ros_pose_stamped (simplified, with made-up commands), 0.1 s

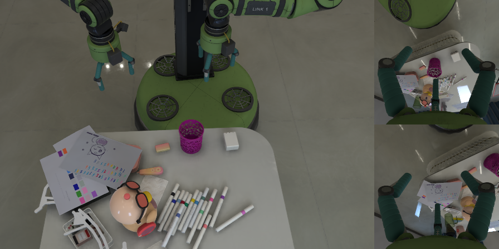R 279 -305 206, 0 0 -100, 0 100 0, 102. L 286 -6 205, 0 0 -100, 0 100 0, 102. Camera 1025 -187 980, -57 8 -82, 14 99 0
right_pose: {position: {x: 0.2791, y: -0.3047, z: 0.2056}, orientation: {x: 0.000, y: 1.000, z: 0.000, w: 0.000}}
right_gripper: {position: 0.1019}
left_pose: {position: {x: 0.2858, y: -0.0056, z: 0.2046}, orientation: {x: 0.000, y: -1.000, z: 0.000, w: 0.000}}
left_gripper: {position: 0.1020}

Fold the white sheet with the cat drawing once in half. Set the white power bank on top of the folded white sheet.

right_pose: {position: {x: 0.2791, y: -0.3047, z: 0.1696}, orientation: {x: 0.000, y: 1.000, z: -0.001, w: 0.000}}
right_gripper: {position: 0.1020}
left_pose: {position: {x: 0.2858, y: -0.0056, z: 0.1696}, orientation: {x: 0.000, y: -1.000, z: 0.000, w: 0.000}}
